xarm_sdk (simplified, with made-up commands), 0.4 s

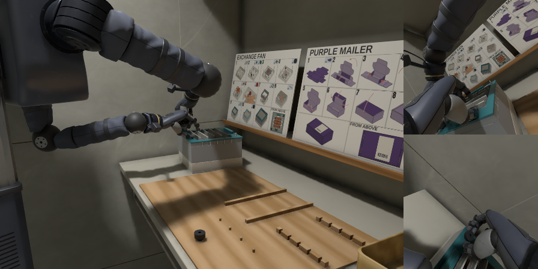R 582 36 939, 0 -1 -100, 26 97 -1, 25, tips 16 28 124, 23 68 125, 6 69 126, -10 40 62, -21 40 55. L 524 -83 945, 70 -21 -69, -66 19 -73, 11, tips 15 -29 124, 15 -66 125, 6 -44 74, -10 -40 66, -21 -40 59. Base. Camera -275 -886 1189, 71 67 -22, 69 -73 -3
right.set_servo_cartesian([581.8, 35.9, 939.2, -179.5, 0.1, 165.2])
right.set_gripper_position(222)
right.move_thumb(15.8, 28.3, 123.9)
right.move_index(23.4, 67.9, 125.2)
right.move_middle(6.3, 68.9, 125.8)
right.move_ring(-9.6, 39.7, 61.6)
right.move_little(-21.2, 39.9, 55.4)
left.set_servo_cartesian([523.5, -83.3, 945.1, -133.4, -0.2, -106.5])
left.set_gripper_position(96)
left.move_thumb(14.6, -29.0, 124.0)
left.move_index(15.2, -65.8, 125.2)
left.move_middle(5.8, -43.9, 74.2)
left.move_ring(-10.0, -40.1, 65.7)
left.move_little(-21.2, -39.6, 59.2)
base.move(0.0, 0.0, 0.0)

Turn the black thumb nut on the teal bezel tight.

right.set_servo_cartesian([583.3, 37.3, 938.6, -179.9, 0.0, 191.9])
right.set_gripper_position(187)
right.move_thumb(14.8, 31.4, 123.9)
right.move_index(23.2, 68.0, 125.4)
right.move_middle(6.3, 67.1, 124.8)
right.move_ring(-9.6, 39.7, 66.5)
right.move_little(-21.1, 38.9, 59.4)
left.set_servo_cartesian([524.5, -81.7, 936.0, -134.1, 0.1, -106.3])
left.set_gripper_position(280)
left.move_thumb(12.9, -8.3, 125.5)
left.move_index(14.9, -65.5, 125.1)
left.move_middle(5.7, -44.0, 74.5)
left.move_ring(-10.0, -40.2, 65.5)
left.move_little(-20.9, -39.6, 59.2)
